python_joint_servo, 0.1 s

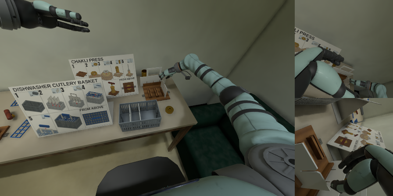R joints 58 49 -39 58 125 -72 -75, 636 -260 988, 47 7 -88, 0 100 8, 26, tips 13 20 105, 18 59 105, 3 59 105. L joints 87 79 -45 117 110 -56 138, 459 88 1364, 7 -97 -22, -90 -16 40, 81, tips 13 10 103, 18 -89 104, 3 -89 105. Torso joints 309. Base. Head -12 46. Camera 105 -17 1435, 63 -14 -76, -21 -98 1
right.servo_j([1.004, 0.848, -0.687, 1.020, 2.182, -1.251, -1.316])
right.gripper.move(0.026)
right.move_thumb(0.013, 0.020, 0.105)
right.move_index(0.018, 0.059, 0.105)
right.move_middle(0.003, 0.059, 0.105)
left.servo_j([1.519, 1.375, -0.789, 2.051, 1.923, -0.975, 2.410])
left.gripper.move(0.081)
left.move_thumb(0.013, 0.010, 0.103)
left.move_index(0.018, -0.089, 0.104)
left.move_middle(0.003, -0.089, 0.105)
torso.move(0.309)
base.move(0.000, 0.000, 0.000)
head.move(-0.209, 0.804)

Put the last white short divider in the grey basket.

right.servo_j([0.997, 0.820, -0.681, 0.965, 2.168, -1.245, -1.365])
right.move_thumb(0.012, 0.020, 0.104)
right.move_middle(0.003, 0.058, 0.105)
left.servo_j([1.518, 1.376, -0.788, 2.052, 1.924, -0.974, 2.410])
